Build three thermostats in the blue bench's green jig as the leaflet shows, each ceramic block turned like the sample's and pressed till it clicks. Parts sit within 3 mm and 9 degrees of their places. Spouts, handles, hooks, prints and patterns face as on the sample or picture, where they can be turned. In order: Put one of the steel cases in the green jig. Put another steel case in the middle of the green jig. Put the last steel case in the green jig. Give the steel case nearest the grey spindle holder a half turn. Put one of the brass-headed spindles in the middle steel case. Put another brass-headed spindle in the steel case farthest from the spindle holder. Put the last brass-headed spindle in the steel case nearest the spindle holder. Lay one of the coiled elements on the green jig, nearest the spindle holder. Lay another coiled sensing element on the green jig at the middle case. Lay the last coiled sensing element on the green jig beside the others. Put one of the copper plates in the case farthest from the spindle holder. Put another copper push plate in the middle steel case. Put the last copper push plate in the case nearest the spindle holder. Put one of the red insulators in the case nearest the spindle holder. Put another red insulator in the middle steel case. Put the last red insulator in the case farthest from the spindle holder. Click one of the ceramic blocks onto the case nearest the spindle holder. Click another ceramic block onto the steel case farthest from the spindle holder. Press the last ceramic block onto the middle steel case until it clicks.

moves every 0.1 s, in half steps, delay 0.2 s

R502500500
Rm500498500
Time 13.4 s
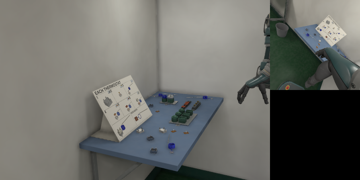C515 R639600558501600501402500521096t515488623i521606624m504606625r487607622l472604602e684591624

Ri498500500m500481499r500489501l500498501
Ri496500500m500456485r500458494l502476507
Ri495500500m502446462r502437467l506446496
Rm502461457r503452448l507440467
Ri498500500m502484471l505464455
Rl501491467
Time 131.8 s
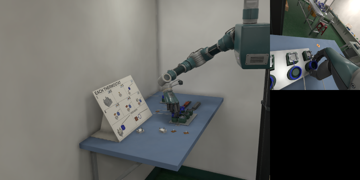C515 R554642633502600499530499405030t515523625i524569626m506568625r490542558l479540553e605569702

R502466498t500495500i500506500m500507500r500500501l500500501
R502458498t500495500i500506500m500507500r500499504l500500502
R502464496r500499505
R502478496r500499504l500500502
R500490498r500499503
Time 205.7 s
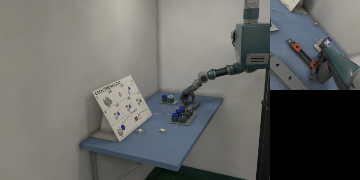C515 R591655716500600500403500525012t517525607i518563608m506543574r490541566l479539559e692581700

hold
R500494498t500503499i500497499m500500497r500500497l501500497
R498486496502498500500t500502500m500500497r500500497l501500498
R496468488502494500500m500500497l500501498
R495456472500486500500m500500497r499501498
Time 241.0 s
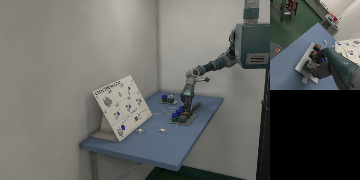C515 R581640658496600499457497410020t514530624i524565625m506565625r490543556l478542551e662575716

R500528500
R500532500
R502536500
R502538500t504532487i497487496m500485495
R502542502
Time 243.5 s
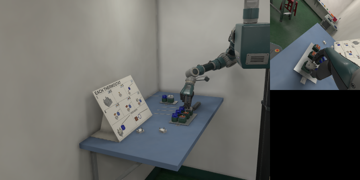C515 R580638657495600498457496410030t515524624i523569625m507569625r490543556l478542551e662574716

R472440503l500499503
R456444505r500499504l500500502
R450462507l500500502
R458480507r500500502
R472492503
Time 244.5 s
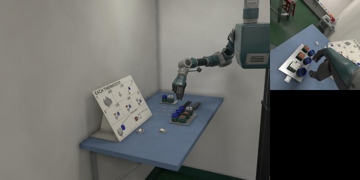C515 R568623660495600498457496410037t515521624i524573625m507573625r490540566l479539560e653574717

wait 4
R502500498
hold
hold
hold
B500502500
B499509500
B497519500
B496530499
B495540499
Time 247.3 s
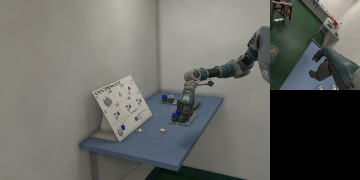C515 R563624570495600498456496410037t515521624i524573625m507573625r490540566l479539560e648574627

B498518500
hold
hold
hold
hold
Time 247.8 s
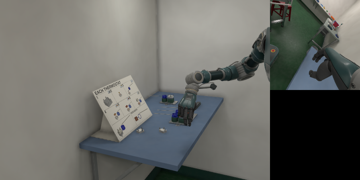C515 R562624557495600498456496410037t515521624i524573625m507573625r490540566l479539560e647574614

hold
hold
hold
hold
hold
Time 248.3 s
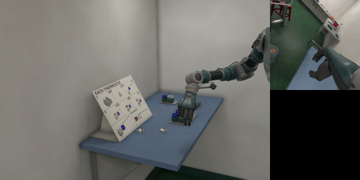C515 R562624558495600498456496410037t515521624i524573625m507573625r490540566l479539560e647574615

R490494514500506500500t500499500i500501500m500501500
R477490532500512500500
R459492557502520498500
R447498575502526498500
R434506591500532498500
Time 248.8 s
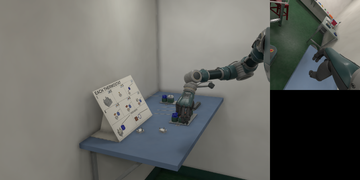C515 R559623562495600498452496413038t515520624i524573625m507574625r490540566l479539560e647573615

R428514599500536498500
R426524603500536496500
R430532601502534496500
R440546587502530498500
R451554569502526500500
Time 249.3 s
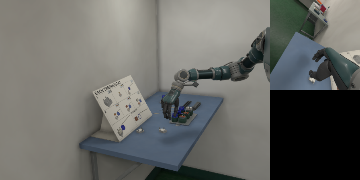C515 R541628588499600499427499431038t515520624i524573625m507574625r490540566l479539560e638575613

R469556545502518500500
R482548526502510500500
R494536510
R498520502
R502510498
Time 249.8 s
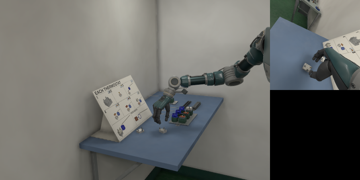C515 R533640599501600499419500442038t515520624i524573625m507574625r490540566l479539560e631580609

hold
R502500498
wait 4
R502514496
R504530494
R506538492
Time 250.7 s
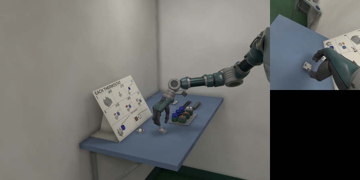C515 R533642600500600500419500442038t515520624i524573625m507574625r490540566l479539560e631580608

R504534492
R504526494
R502518498
R502508498500498502500
R500504498
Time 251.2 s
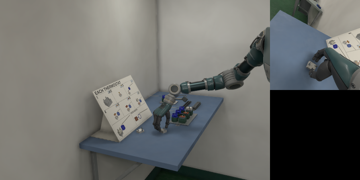C515 R534650598500600500419500442038t515520624i524573625m507574625r490540566l479539560e631583606

hold
hold
hold
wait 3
R502496498
hold
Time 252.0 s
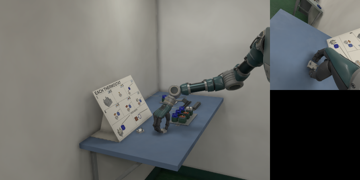C515 R533651598500600500419500441038t515520624i524573625m507574625r490540566l479539560e630584605

hold
hold
R502502498t500503500i500498500m500497500
R502504498t500505500i500496500m500495500
R502504498t500505500m500495500
Rt500505500i500496500m500495500
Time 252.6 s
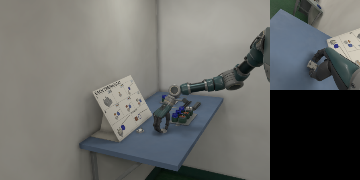C515 R533651598500600500419500441035t515521624i524572625m507572625r490540566l479539560e630584605

Rt500504500i500496500m500495500
Rt500504500i500496500m500495500
Rt499499500i500496501m500499500
R502496498i500496500
R502492498t500508498i499498499m499496498
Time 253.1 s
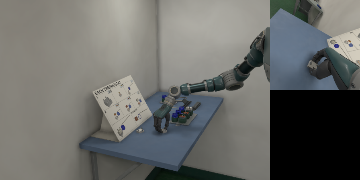C515 R533652598500600500419499441024t515526625i524566625m507566626r490540566l479539560e630584605

R502484498502502500500t502522494i499494498m499490496r500500497l500500498
R506466502500512500500t504532488i498489496m499485494
R514452508500526500500t504532487i498486495m499483493r500500497l501500497
R522448514500546500500i498485495r500500497
R528454517500562500500t503530488r500500497l501501497
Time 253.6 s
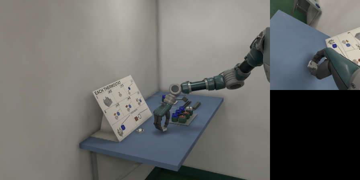C515 R534647599500600500416500445020t516529624i523565625m506565625r490540564l479539558e632583606

R532462521498572502500r500500497
R532470523498578502500t502530488r500500497l500500498
R532476525498580500500r500501497l500500498
R533480527498582500500
R533484527498582500500
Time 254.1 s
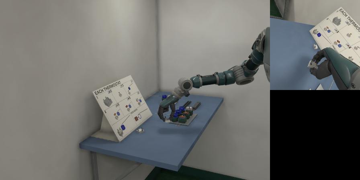C515 R541638605500600500400500499020t516529624i523565625m506565625r490540559l479539554e646579611

R533488527498582502500r499501498l500501499
R533490529500582500500
R535492531500582500500
R535494531500582500500t501530488r500502499l500501499
R535496529498582500500
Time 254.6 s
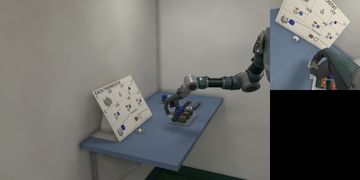C515 R549634613499600500423500564020t516529624i523565625m505565625r490541557l478541552e652587604

R535496529498582500500
R535496531498582500500
R535498529498582498500
R535502529498582498500
R532502525498576498500e452512475
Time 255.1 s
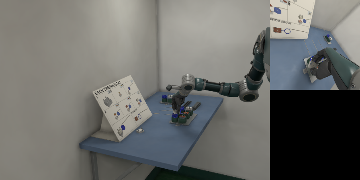C515 R559633622499600500490500599020t515529624i523565625m506565625r490543556l478541551e644598591

R528504523498568500500e456506483
R522504518500552500500
R518504512500538498500
R512506506500522498500
R504506502500512500500
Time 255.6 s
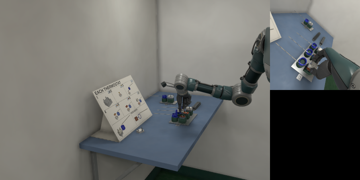C515 R565634627499600500539500592020t515529624i523565625m506565625r490543556l478541551e636600587

R502506498
R502502498
hold
hold
hold
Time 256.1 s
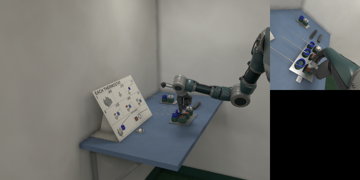C515 R565635628500600500546500589020t515529624i523565625m506565625r490543556l478541551e634600586

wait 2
R500500496500502498500
R502504492500506496500
R502508490502508494500
R502510490502508494500
R502508492502504496500
R502510494502502496500
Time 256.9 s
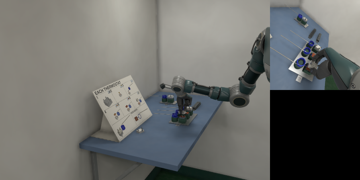C515 R566636627503600501549498587020t515529624i523565625m506565625r490543556l478541551e633601585

R502510496
R502512498500502500500
R502510498t500530488
R502510498
R500510498
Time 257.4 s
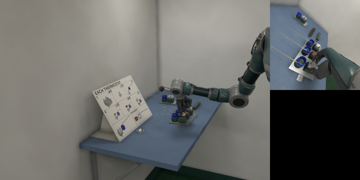C515 R566640626505600502551496586020t515529624i523565625m506565625r490543556l478541551e631601584

R502512498
R502510498
R502514498t504530489m500482492
R500520498
R500524498
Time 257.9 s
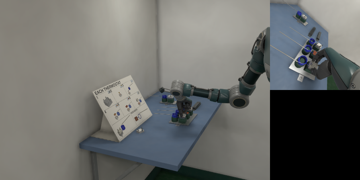C515 R566641626505600502551496586020t513529624i523564625m506565626r490543556l478541551e631601583

R500526498t506531487m499483493
R500530498
R500534498
R500538496
R500542496
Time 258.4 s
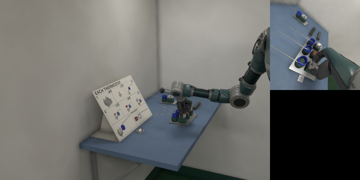C515 R566642627504600503551495586020t512528624i523562624m506563624r490543556l478541551e631601583

R498546496
R496502502500500500500
hold
hold
hold
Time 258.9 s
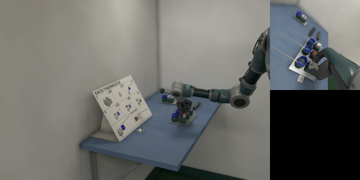C515 R566642627505600503551495586020t512527624i523562624m506563624r490543556l478541551e631601583

hold
hold
Rt503519495i499494498m500492497
R498504500t500502500i500499500m500499500
Rt500499500i500501500m500501500
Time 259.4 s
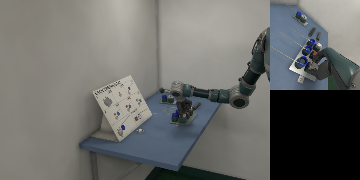C515 R566642627505600503551495586020t512527624i523562624m506563624r490543556l478541551e631601583

R498502498t501499500i500502500m500502500
R500492494498498500500t501499500i500502500m500502500
R500478492496498500500t501499500i500503500m500503500
R502468494t502494500i501509501m500508501r500499502l500499502
R498466494500498500500t503495500i501509501r500498506l500499503
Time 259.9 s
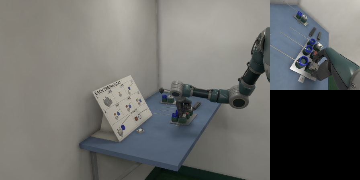C515 R565641627505600502550496586026t511524624i523565624m506566624r490543556l478541551e631601583

R480466486500486500500r500499505l501497504
R454468477500472500500t502500500l501499505
R421474465500456500500r500500502
R399484458500444502500r500500502l500501503
R387490454500436502500r500500502l500500502e458482505
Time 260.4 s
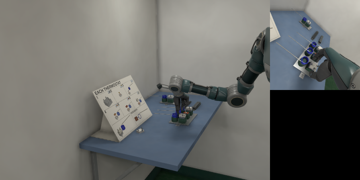C515 R559633624504600502539497592039t514519624i524574625m506573625r490542562l479539557e629600584

R387494454498436502500r500500502e458480507
R387500454498436502500m500501500
R387506452498434502500r500499501
R387510452498434502500r500499501
R389514454498436504500r500499501
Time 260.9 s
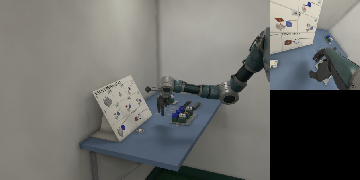C515 R531632614502600502486499599039t515520624i524574625m506574625r490541565l478539559e618596585

R397520460498442504500
R411526466498450502500r500500501
R435528473498462502500
R458530481498476502500
R480524488500486502500
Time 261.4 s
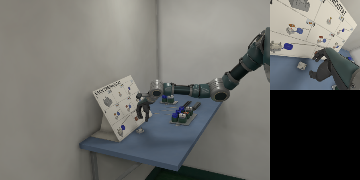C515 R505637604501600500441501580039t515520624i524574625m506574625r490540566l478539559e605591582

R492516494
R498508498
hold
hold
hold
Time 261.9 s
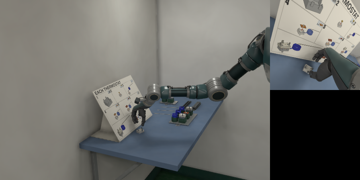C515 R501642602500600500434500575039t515520624i524574625m506574625r490540566l478539559e602589580

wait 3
R506514494500498500500
R510528490
R510538490500498500500
R506532492
R504526494
R504516494
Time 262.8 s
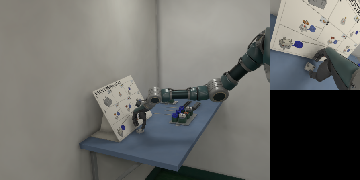C515 R502647601500600500433500574039t515520624i524574625m506574625r490540566l478539559e603591579

R502508496
R502502498500498500500
hold
hold
hold
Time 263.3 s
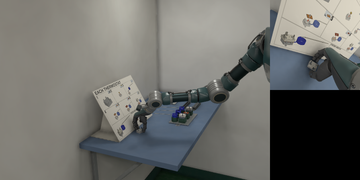C515 R502651600500600500432500574039t515520624i524574625m506574625r490540566l478539559e603591578

R502500498t500502500i500498500m500497500
R502502498t500505500i500495500m500495500
Rm500495500
Rt500504500i500495500m500495500
Rt500503500i500495500m500495500
Rt500504500i500495500m500495500
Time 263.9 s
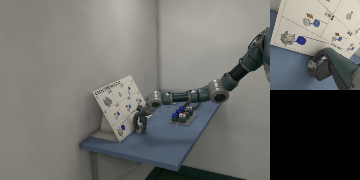C515 R502651600500600500432501574030t515524624i524569625m506569625r490540566l478539559e603591578

Rt500504500i500495500m500495500
Rt500504499i500498499m500497499
Rt502517495i499493497m500493496r500500498l501500498
Rt503529490i498488496m500488494r500500497
R502492498t503531488i498485495m499486493r500500497l501500497
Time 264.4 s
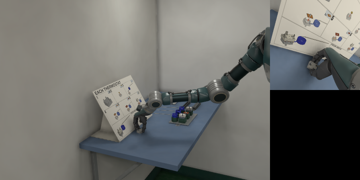C515 R502651600500600500432500574024t515525625i524564626m506564626r490540566l478539559e603591578

R504484498i498485495m499485493r500500497
R510464502500504500500t503530488i498485495r500500497l500500498
R522446510500510500500r500500497l500500498e516498524
R548432525500524502500r500500497l500501498e533502531
R577432541500536500500
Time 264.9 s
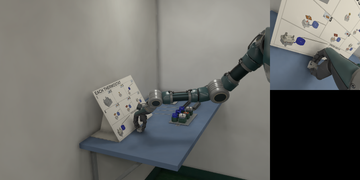C515 R503649600500600500433501574020t515528624i524564625m506564625r490540562l479539556e604591579

R601440552500546500500r500501497l500501498
R613452560500552500500
R619468564500558500500
R619476566498560498500t502530488r499501499l500501499
R621486568498560498500
